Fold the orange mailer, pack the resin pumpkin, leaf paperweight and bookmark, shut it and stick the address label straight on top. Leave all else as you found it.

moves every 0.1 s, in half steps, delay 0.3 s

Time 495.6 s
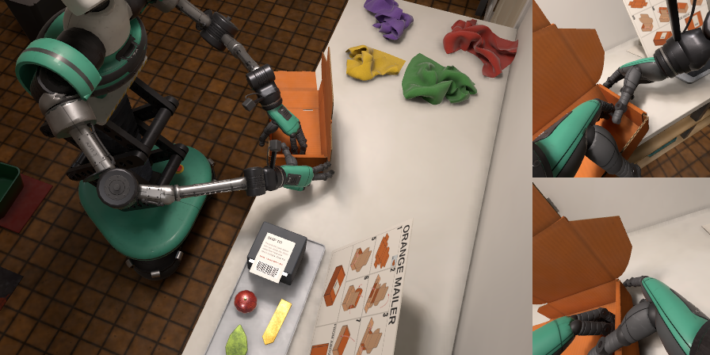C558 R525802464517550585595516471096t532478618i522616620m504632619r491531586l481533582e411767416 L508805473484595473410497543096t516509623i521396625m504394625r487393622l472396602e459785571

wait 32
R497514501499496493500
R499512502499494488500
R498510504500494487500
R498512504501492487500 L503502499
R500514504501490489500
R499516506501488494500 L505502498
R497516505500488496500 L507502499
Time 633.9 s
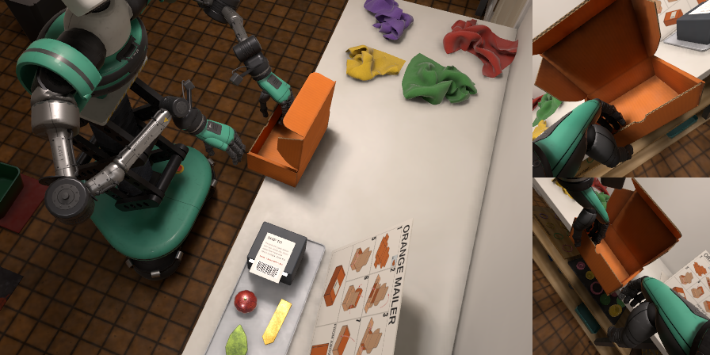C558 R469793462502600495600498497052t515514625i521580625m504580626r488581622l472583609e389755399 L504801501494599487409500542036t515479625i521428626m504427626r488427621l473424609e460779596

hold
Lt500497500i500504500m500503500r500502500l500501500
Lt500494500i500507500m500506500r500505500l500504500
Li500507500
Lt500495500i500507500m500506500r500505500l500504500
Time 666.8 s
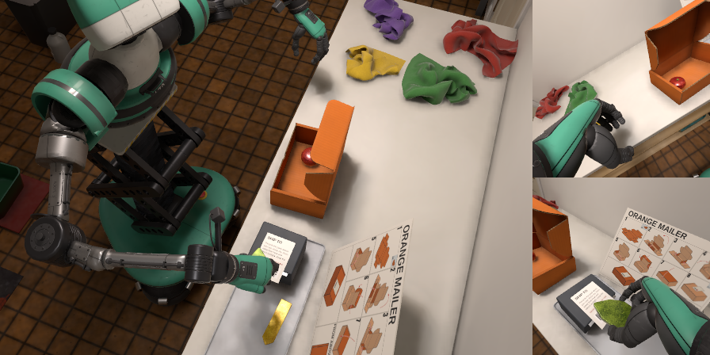C558 R495775374502594534599502490030t515516624i516577625m506545563r490543556l478541551e389749372 L526777539486597483409493540041t515481624i521425625m504425626r487424622l472422609e456781594

R486494610494504499500e501494498
R486500610495504497500
R488508611495506497500
R490514612493508497500
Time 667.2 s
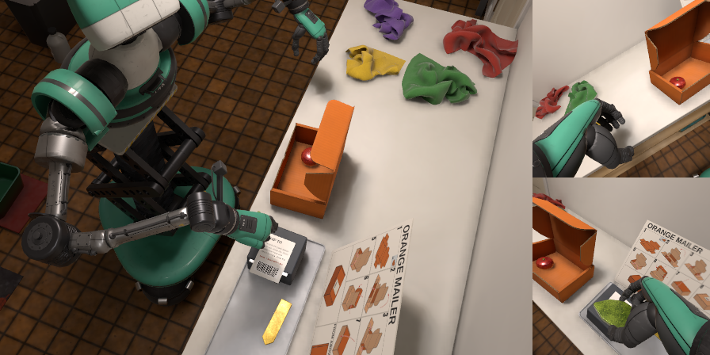C558 R493771396501596529599502488030t515516624i516577625m506545563r490543556l478541551e388748372 L526777539486597483409493540041t515481624i521425625m504425626r487424622l472422609e456781594

R498520609494510495500
R507526607494510493500
R522530605494512493500
R534532602493514492500
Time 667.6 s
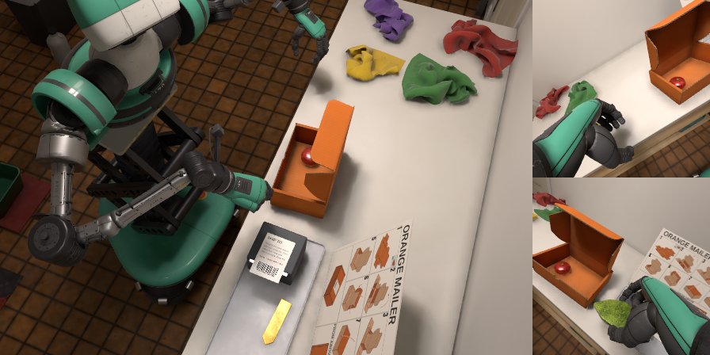C558 R491773419504597524599500484030t515516624i516577625m506545563r490543556l478541551e392749372 L526777539486597483409493540041t515481624i521425625m504425626r487424622l472422609e456781594

R549530593493516492500e602532550
R561530586493516490500e601526558
R571526575493514490500e594522564
R579528563495514491500e586520567
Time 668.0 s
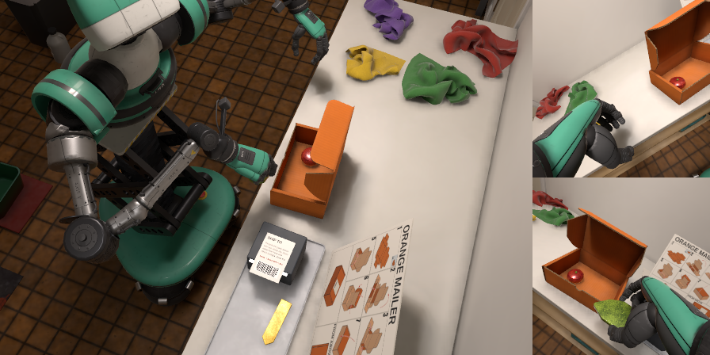C558 R495779440511598519597494475030t515516624i516577625m506545563r490543556l478541551e408757377 L526777539486597483409494540041t515481624i521425625m504425626r487424622l472422609e456781594

R582532536497510496500e564512556
R581542502501504507500e540506538
R565550479505502513500t502518497e520506523
R544558476505500513500e508510515
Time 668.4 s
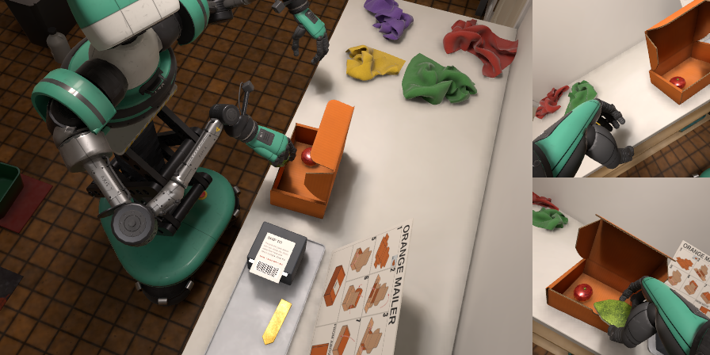C558 R509785455518597513593487466030t515516624i516577625m506545563r490543556l478541551e427761390 L526777540486597483409494540041t515481624i521425625m504425626r487424622l472422609e456781594

R528562482505500513500e503514512
R522558486504500511500e503514512
R515552492503500508500e500514509
R506544496
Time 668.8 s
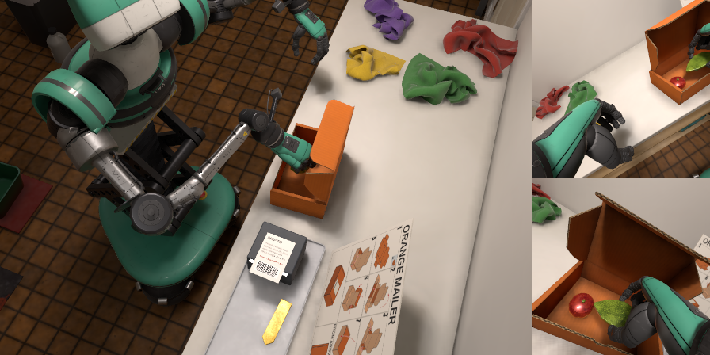C558 R522795455512598515593494463030t516516624i516577625m506545563r490543556l478541551e434763397 L526777539486597483409493540041t515481624i521425625m504425626r487424622l472422609e456781594

R502538496501500503500
R501536498
R500526500
hold
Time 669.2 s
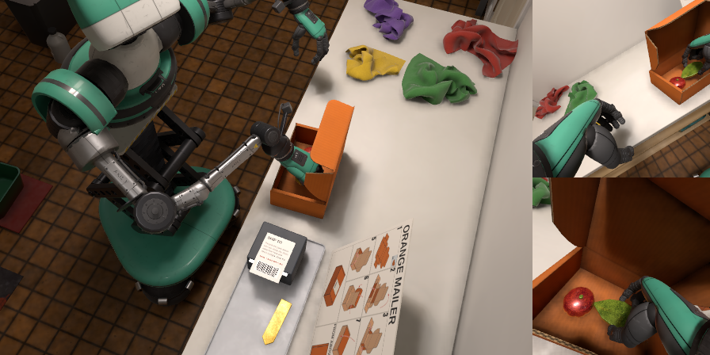C558 R526806453505598517593501464030t516516624i516577625m506545563r490543556l478541551e434766399 L526777540486597483409493540041t515481624i521425625m504425626r487424622l472422609e456781594

hold
Rt501513498i501487498
Rt500504500i500496500
R500502500t500499500i500501500
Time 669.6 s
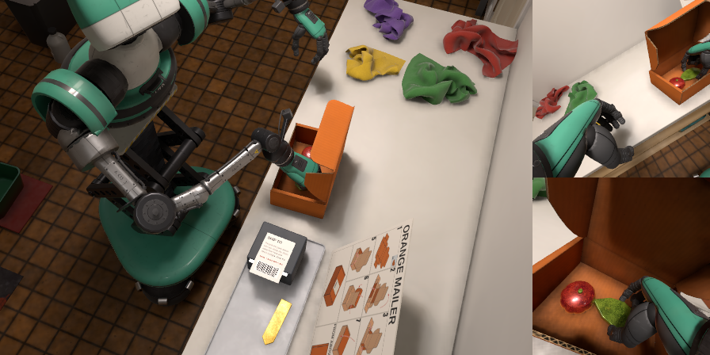C558 R526811453505598517593502464030t516516624i516577625m506545563r490543556l478541551e433768400 L526777540486597483409494540041t515481624i521425625m504425626r487424622l472422609e456781594

Rt500499500i500501500
Rt500499500i500502500
Rt500498500i500503500
Rt500496500i500506500m500499502r500499502l500500502
Rt499497500i500507500m500499506r500499504l500499503
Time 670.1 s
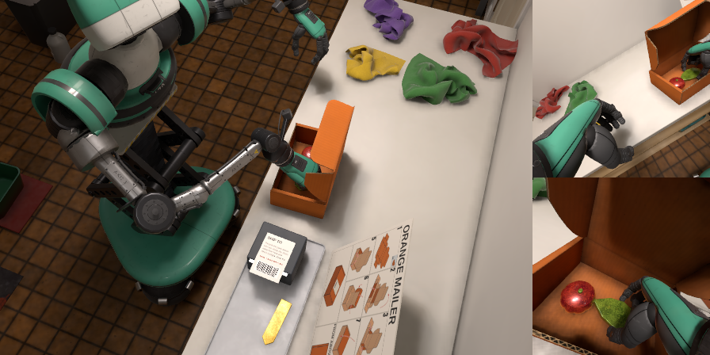C558 R526811453505598517593501464033t516513624i516578625m506545563r490543556l478541551e433768400 L526777540486597483409494540041t515481624i521425625m504425626r487424622l472422609e456781594

Rm500498507
R501502498t499500500i499505500m500499507r500499506l501498505
Ri499504500m500500505l500500503
Ri499504500m500501504r500500503l500501503
Rr500500502l501500502
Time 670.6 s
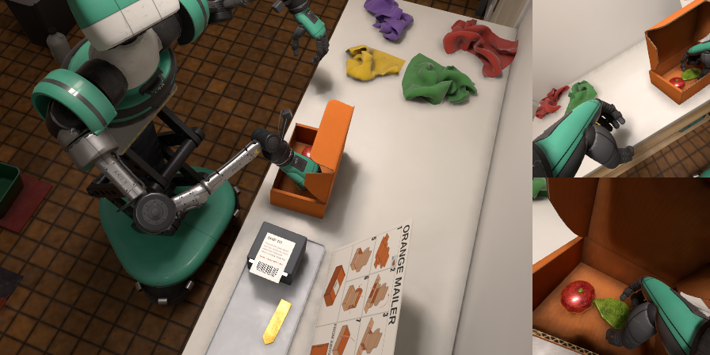C558 R526811453505598517593501464038t516510625i516582625m506543568r490541559l478540554e433768400 L526777540486597483409494540041t515481624i521425625m504425626r487424622l472422609e456781594

Rr500500502l501500501
R500496500l500499501
R498472499r500500501l500499501
R495442502499500497500i500501500
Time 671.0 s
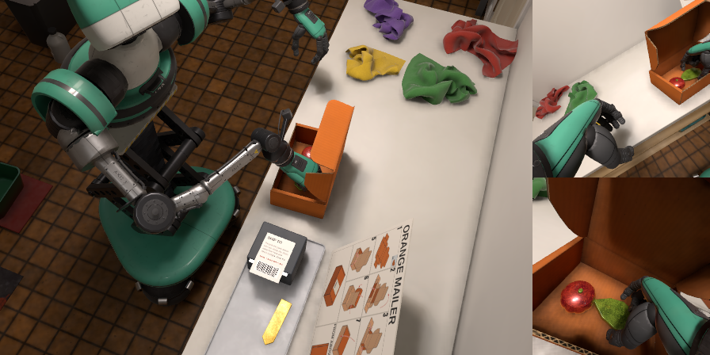C558 R526811453505598517593501464039t515510624i515584625m506543574r490541564l478540558e433768400 L526777540486597483409494540041t515481624i521425625m504425626r487424622l472422609e456781594

R484418506498500490500i500498500e500474482
R470412512496500485500i501497500e495474478
R449416520495500482500i500497500e487480476
R432428519495500482500e480488473
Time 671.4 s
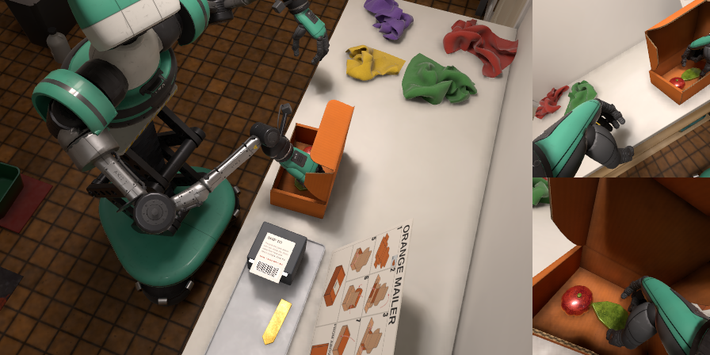C558 R525803453506598516593500464040t515510624i515586625m506543574r490541566l478539559e434766399 L526777539486597483409493540041t515481624i521425625m504425626r487424622l472422609e456781594

R423448495496500489500
R422470464496500498500
R424484436497500505500
R428488422499500511500
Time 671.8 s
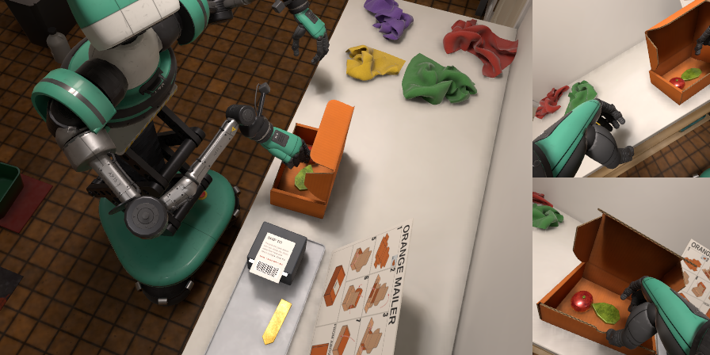C558 R514787456519597513592487464038t515510624i515583625m506543574r490541566l478539559e431762394 L526777540486597483409493540041t515481624i521425625m504425626r487424622l472422609e456781594

R435488412499500513500e415472445
R442484407499500513500e412464448
R453482403499500513500e412462457
R462482401499500513500e417464466
